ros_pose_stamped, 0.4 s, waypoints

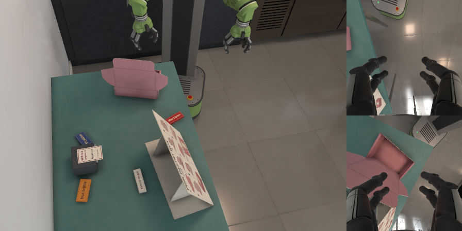R 540 -129 323, -5 9 -100, -69 72 10, 72, tips 19 -44 147, 18 44 147, -18 43 147, -18 -44 146. L 499 330 323, 0 0 -100, -25 97 0, 75, tips 19 45 147, 18 -46 147, -18 -46 147, -18 46 147. Base. Camera 1800 149 1428, -60 -5 -80, -14 99 4
right_pose: {position: {x: 0.5403, y: -0.1292, z: 0.3226}, orientation: {x: 0.372, y: -0.927, z: -0.049, w: 0.006}}
right_gripper: {position: 0.0716}
right_thumb: {thumb_x: 0.0188, thumb_y: -0.0440, thumb_z: 0.1466}
right_index: {index_x: 0.0184, index_y: 0.0435, index_z: 0.1469}
right_middle: {middle_x: -0.0184, middle_y: 0.0431, middle_z: 0.1469}
right_ring: {ring_x: -0.0184, ring_y: -0.0439, ring_z: 0.1463}
left_pose: {position: {x: 0.4993, y: 0.3298, z: 0.3225}, orientation: {x: -0.126, y: 0.992, z: -0.002, w: 0.000}}
left_gripper: {position: 0.0749}
left_thumb: {thumb_x: 0.0188, thumb_y: 0.0453, thumb_z: 0.1471}
left_index: {index_x: 0.0184, index_y: -0.0456, index_z: 0.1468}
left_middle: {middle_x: -0.0184, middle_y: -0.0459, middle_z: 0.1468}
left_ring: {ring_x: -0.0184, ring_y: 0.0456, ring_z: 0.1468}
base: {forward: 0.0000, left: 0.0000, turn_left: 0.000}

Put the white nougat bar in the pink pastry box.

right_pose: {position: {x: 0.5406, y: -0.1285, z: 0.3226}, orientation: {x: 0.372, y: -0.927, z: -0.049, w: 0.006}}
right_gripper: {position: 0.0722}
right_thumb: {thumb_x: 0.0188, thumb_y: -0.0439, thumb_z: 0.1466}
right_index: {index_x: 0.0184, index_y: 0.0438, index_z: 0.1469}
right_middle: {middle_x: -0.0184, middle_y: 0.0430, middle_z: 0.1469}
right_ring: {ring_x: -0.0184, ring_y: -0.0436, ring_z: 0.1463}
left_pose: {position: {x: 0.4999, y: 0.3305, z: 0.3223}, orientation: {x: -0.126, y: 0.992, z: -0.002, w: 0.000}}
left_gripper: {position: 0.0751}
left_thumb: {thumb_x: 0.0188, thumb_y: 0.0455, thumb_z: 0.1471}
left_middle: {middle_x: -0.0184, middle_y: -0.0461, middle_z: 0.1470}
left_ring: {ring_x: -0.0184, ring_y: 0.0456, ring_z: 0.1470}
base: {forward: -0.0018, left: 0.1028, turn_left: -0.031}
